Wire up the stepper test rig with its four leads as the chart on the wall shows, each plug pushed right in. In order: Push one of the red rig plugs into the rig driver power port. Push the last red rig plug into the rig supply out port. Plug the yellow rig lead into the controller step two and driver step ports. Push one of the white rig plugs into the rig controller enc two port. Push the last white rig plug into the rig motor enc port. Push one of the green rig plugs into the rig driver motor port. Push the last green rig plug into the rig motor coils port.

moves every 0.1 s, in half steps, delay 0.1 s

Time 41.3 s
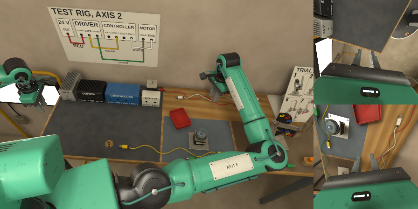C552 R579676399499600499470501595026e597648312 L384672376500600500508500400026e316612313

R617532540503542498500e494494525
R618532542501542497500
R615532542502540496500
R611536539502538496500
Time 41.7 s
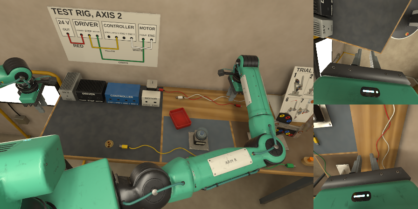C552 R601683407499600499496501600026e596646316 L385672376500600500508500400026e316612313

R602538535502532496500
R584544529502524496500
R571552526502516496500
R551546519
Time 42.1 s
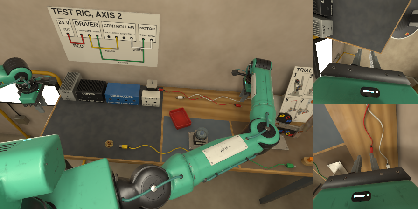C552 R625694415499600499522501598026e593641326 L384672376500600500508500400026e316612313

R530534512
R511516507
R504502502502500499500
R498496501
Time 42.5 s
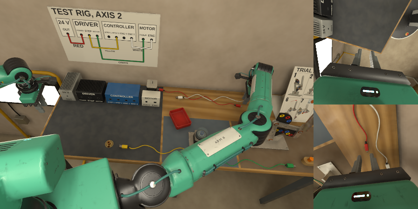C552 R631701417500600499523501597026e589639334 L384672376500600500508500400026e316612313

hold
hold
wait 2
R495494496
R494492494
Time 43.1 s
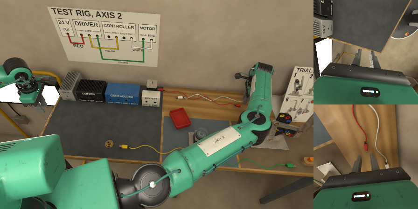C552 R631701418500600500523500597026e589639334 L384672376500600500508500400026e316612313

hold
hold
hold
R494512501500502500500
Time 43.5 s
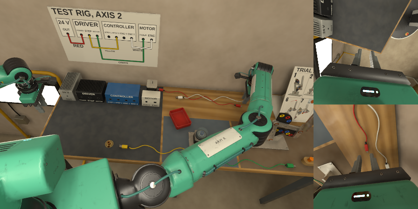C552 R630701417500600500523500597026e589639333 L384672376500600500508500400026e316612313

R487526505500504500500
R482540508500506500500
R481548507502506499500
R488546503
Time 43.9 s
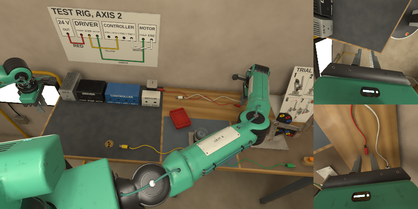C552 R628706419500600499526501597026e588640335 L384672376500600500508500400026e316612313

R495536499
R498524497
R498516497
hold
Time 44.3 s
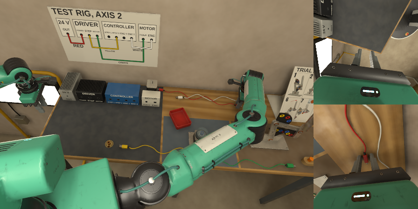C552 R627715419500600500527500596026e588641336 L384672376500600500508500400026e316612313

R498502497500500500489
hold
hold
hold
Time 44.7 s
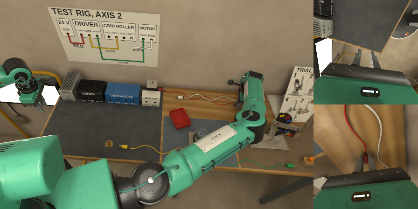C552 R627716419500600501528499596015e588641337 L384672376500600500508500400026e316612313

R498502497498500501485
hold
R498502497
hold
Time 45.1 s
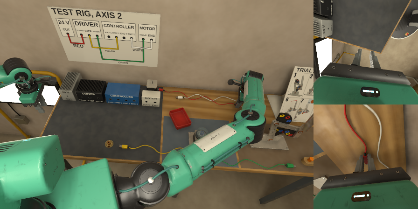C552 R627716420500600500528500596012e587641337 L384673376500600500508500400026e316612313

hold
R497488499
R495472503e495488508 Le502504503
R492450510500498500500
R491432512
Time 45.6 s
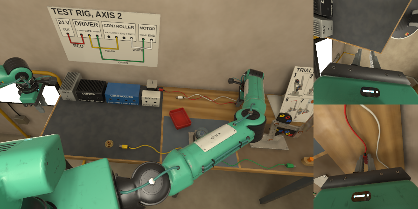C552 R627714420500600500528500596012e587640337 L385672376500600500508500400026e316613313

R493426511500496500500
R493424511500492500500
R493426511500490500500
R494426513500492500500
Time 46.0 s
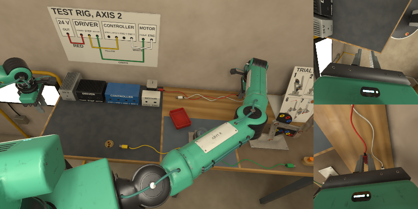C552 R625699423500600500524500597012e586637338 L384672376500600500508500400026e316613313

R493428511499492498500
R489426509502492499500
R487424505502492499500
R488424503502492499500
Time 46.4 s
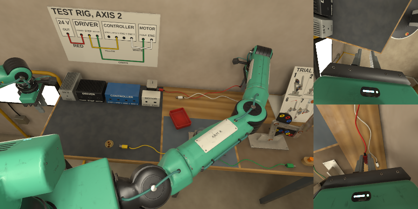C552 R624682426500600501517499598012e584633341 L384673376500600500508500400026e316613313

R487426501500492500500
R487428494500492500500
R493436476498488501500
R502446457498482501500
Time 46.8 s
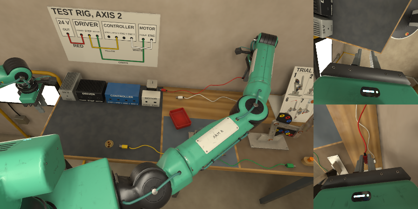C552 R622667426500600501511499599012e583629342 L384673376500600500508500400026e316613313

R514466441498476501500
R520484435498474501500
R519494442498478501500
R512494458498484501500
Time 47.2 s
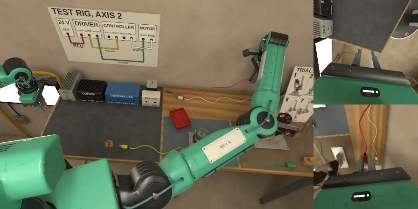C552 R625661415500600501494499600012e589632333 L385672376500600500508500400026e316613313

R503496477
R499496491499498498500
hold
hold
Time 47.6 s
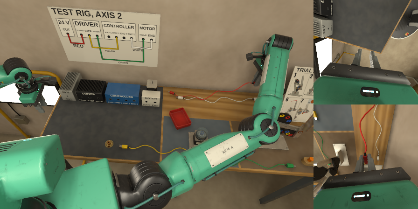C552 R626661411500600500489500599012e591635330 L384672376500600500508500400026e316613313

R498498497
hold
R496498498
R491496501 B500499499
R486496504500498500500 B500498497
R483498507 B500497495
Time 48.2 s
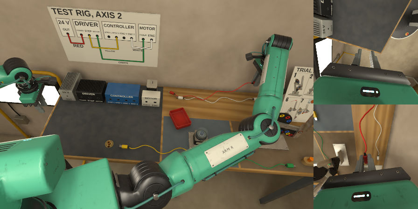C552 R626661411500600500489500599012e591635329 L385672376500600500508500400026e316613313

R478498510501498502500 B500496494
R473496513501496502500 B499495493
R466496518 B499494491
R460496519502496499500 B499493489
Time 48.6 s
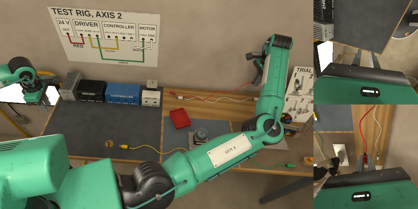C552 R626661411500600500489500599012e594634329 L388672378500600500507500400026e319613316

R455498522502494499500e493484509 B499492487
R451498527500494500500e491480517 B499492486
R447494529501494502500 B499491485
R439498531500494500500 B499490484
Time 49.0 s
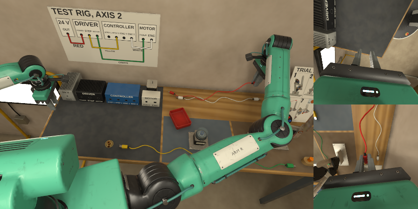C552 R626661411500600500489500599012e598632326 L396672381500600500503500400026e324613321

R439498534500494500500 B499489483
R433496537501492502500 B499488481
R429496537501492502500 B499487480
R426496539500492500500 B499487480
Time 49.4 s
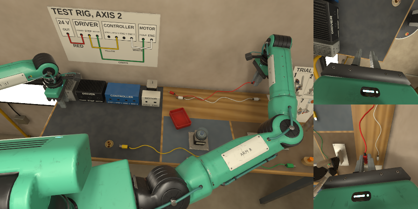C552 R626661411500600500489500599012e605629324 L407673384500600500498500400026e332613328

R425498542500492500500 B499487479
R417496544500490500500 B498486477
R417498544503490501500e478476538 B498486477
R415498545503490501500 B498485477
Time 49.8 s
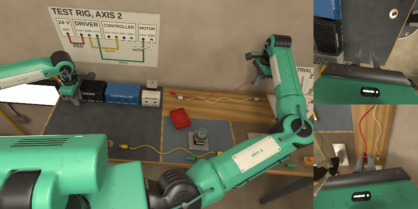C552 R626661412500600499489501599012e611626322 L421673388500600500491500400026e343613337

R415494545501492502500 B499485476
R412496547500490500500 B499484475
R409498551500490500500 B498484475
R411498550501490502500 B498484476
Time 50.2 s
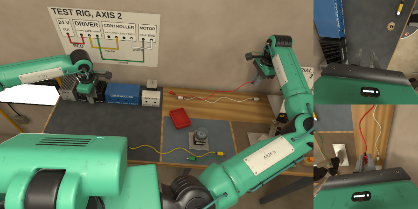C552 R626661411500600500489500599012e618622320 L438672391500600500484500401026e356613346

R411496546501490502500 B498485475
R407494548500490500500e463480552 B498484474
R410498548500490500500e461478556 B498484475
R411496550502490499500 B499484476
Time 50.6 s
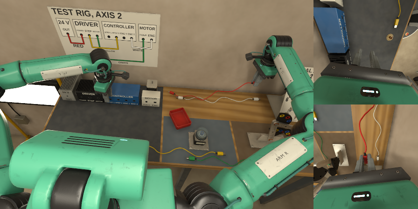C552 R626661411500600500489500599012e623618319 L455672393500600500477500403026e370613354

R413498549501490502500 B499485476
R412498547501490502500 B498485475
R413498546500490500500 B498485476
R419496543502490499500 B498485477
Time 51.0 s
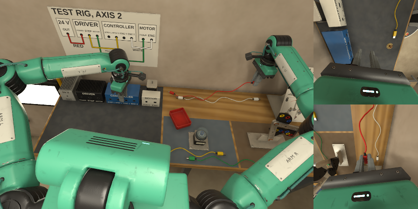C552 R626661412500600500489500599012e628615318 L472673394500600500470500405026e385613361

R419496543502492499500 B499486478
R420498542500492500500e456488551 B499486478
R424498540500492500500 B499487479
R426496539501492502500 B498487480
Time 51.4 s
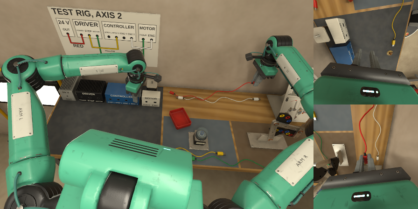C552 R626661411500600500489500599012e630613318 L488672393500600500464500407026e398613366

R431496536501492502500 B498488481
R434496534500492500500 B499489482
R440498533500494500500 B499490483
R444498531502494499500 B499490484
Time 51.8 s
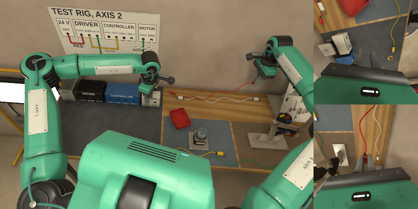C552 R626661411500600500489500599012e632612318 L501672391500600500458500409026e410613370

R448498526502494499500 B499491486
R455496522500494500500 B500492488
R458498523500496500500 B499493489
R463498520500496500500 B499494490
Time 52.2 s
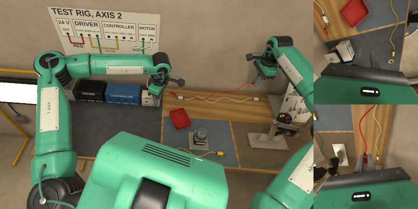C552 R626661411500600500489500599012e633612318 L510672390500600500454500411026e419613372

R469498514 B499495492
R474494511502498499500 B500496493
R480496509502498499500 B500497495
R487498505500498500500 B500498496
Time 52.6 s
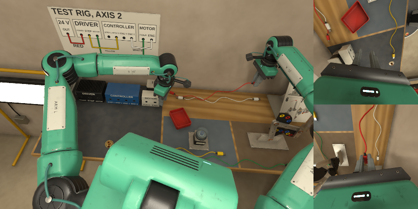C552 R626661411500600500489500599012e633612318 L516672389500600500452500412026e424613373

R491498501
hold
R496496498
hold
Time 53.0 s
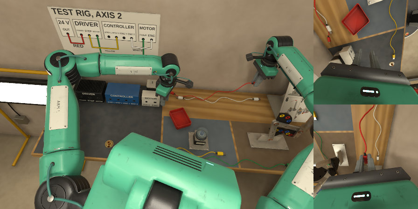C552 R626661411500600500489500599012e633612318 L518672389500600500452500412026e425613374

hold
L503502510500498500500
L508508525500496500500
L517520553500492500500
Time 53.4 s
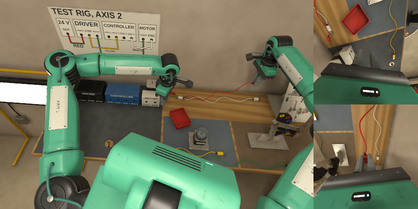C552 R626661411500600500489500599012e633612318 L518673389500600500452500412026e426613374

L526528575502488499500
L532534595502486499500
L535536603500484500500
L536540609500484500500
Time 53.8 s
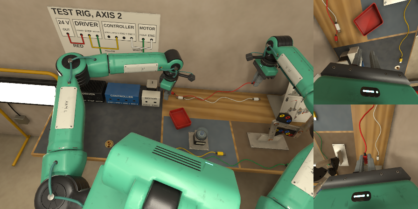C552 R626661411500600500489500599012e633612318 L523678404500600500459500409026e434618376

L536542604502486499500
L532546597504486500500
L528548583509488499500
L523554570517492497500
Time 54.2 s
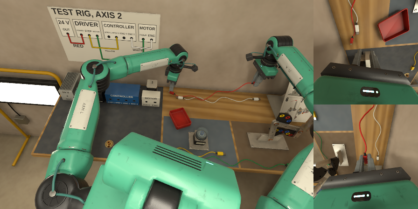C552 R626661411500600500489500599012e633612318 L531688427500600499470499405026e451626378

L519554556524496497500
L510544536524500497500e518516499
L506532522521500497500
L501514509513500499500
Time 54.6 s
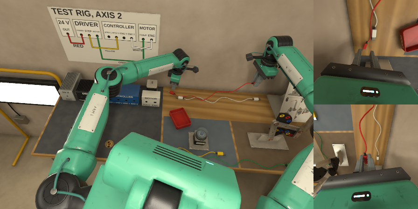C552 R626661411500600500489500599012e633612318 L535699439501599512473512404026e459632378

hold
L499498498
hold
L498500497502502499500
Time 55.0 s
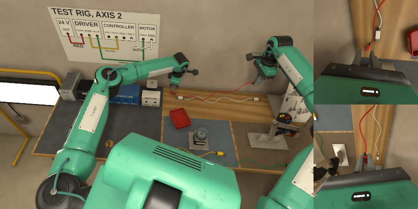C552 R626661411500600500489500599012e633612318 L536701441501598518473517405026e459632378

L496508498502508499500
L494518497500514500500
L494532497499522503500
L494542497500526504500
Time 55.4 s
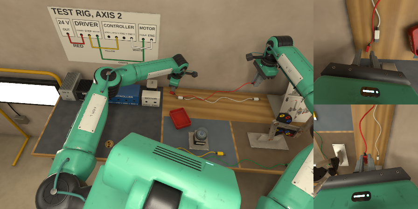C552 R626661411500600500489500599012e633612318 L536704440502598518466518407026e458633378

L494544497500518504500
L496540498
L496530498
L496518498
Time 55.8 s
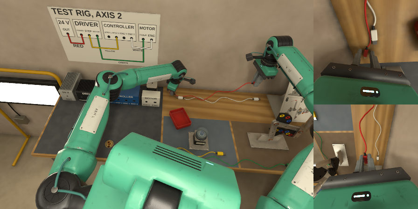C552 R626661411500600500489500599012e633612318 L535713440501598518456517412026e458638378

L496508498
hold
hold
L499502498500500500494
L498500497500500500491
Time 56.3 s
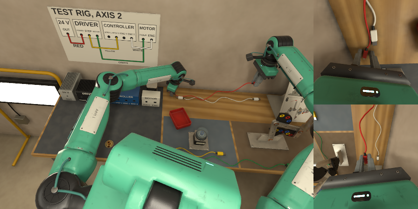C552 R626661411500600500489500599012e633612318 L535715440502598518456517412026e458639379

L497500495497500499500
L495500491493500500500
L492500486488500500500
L490500483487500501500
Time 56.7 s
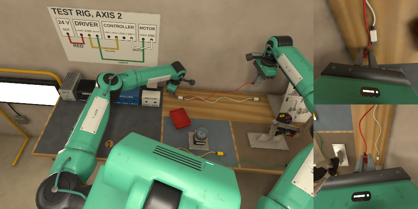C552 R626661411500600500489500599012e633612318 L535715440502599516456515411017e458640378

L489498481488500500500
L488498479488500500500
L489500481491500501500
L491502484494500501500
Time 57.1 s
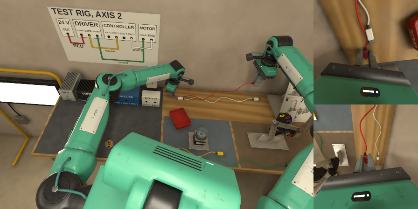C552 R626661411500600500489500599012e633612318 L533715436501600507456507410017e457641379

L494500490496500500500
hold
hold
L499498498500500500497
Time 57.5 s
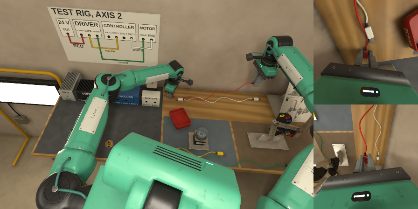C552 R626661411500600500489500599012e633612318 L532716434501600503456503410017e457641379

hold
hold
hold
L496498498500500500493
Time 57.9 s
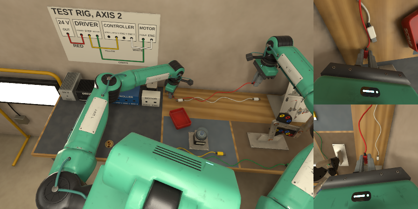C552 R626661411500600500489500599012e633612318 L532716434501600503456503410014e457641379

L496498498500500500493
L497498499500500500494
L499498498502500499494
L498498497502500499494
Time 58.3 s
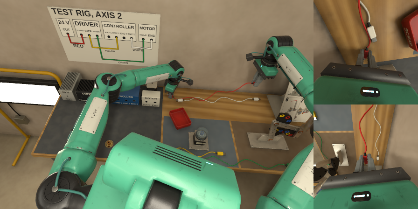C552 R626661411500600500489500599012e633612318 L532716434501600503456503410012e457641379

L496498498500500500500
hold
hold
hold
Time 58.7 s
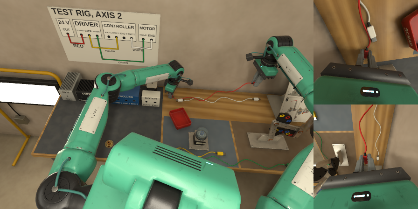C552 R626661411500600500489500599012e633612318 L532716434501600503456503410012e457641379

L501484497
R497496495 L501466497
R499498491 L500438493497498499500
R502500487500502500500 L501416486496494500500
R504504479500506500500 L500398472496486500500
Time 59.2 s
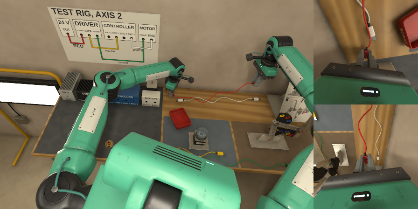C552 R626661410500600500489500599012e633612317 L532709434501600503457503410012e456638379

R507508473500508500500 L497390455497480499500
R504512460500508500500 L488396433497478499500
R501514451500508500500 L480412414498478501500
R497516444500510500500 L472436398498480501500e441446491
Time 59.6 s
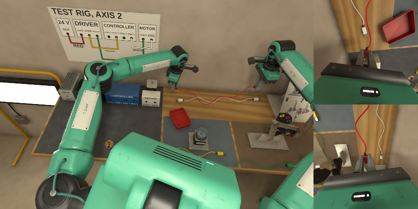C552 R628664405500600500494500600012e638612312 L532687425501600501468501405012e450625378

R494518439500510500500 L468454387500484500500
R491518441500508500500 L465470389500488500500
R490516448500508500500 L466480399497490499500
R492512463 L475486426497492499500
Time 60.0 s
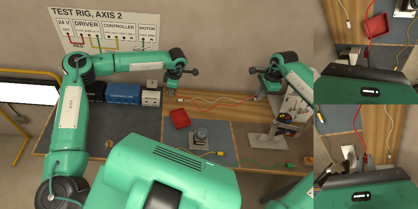C552 R627667394500600500500500600012e646613301 L527677406501600502479502402012e436615376

R495506475498504501500 L484492454498494501500
R497502488 L492496479
hold
hold
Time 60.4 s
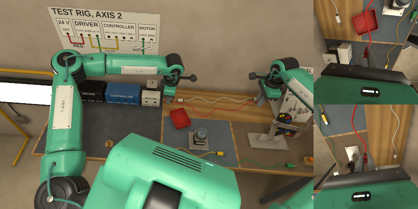C552 R626670387500600500504500600012e649614297 L522675392500600501484501401012e430612375

hold
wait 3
R498498497
hold
hold
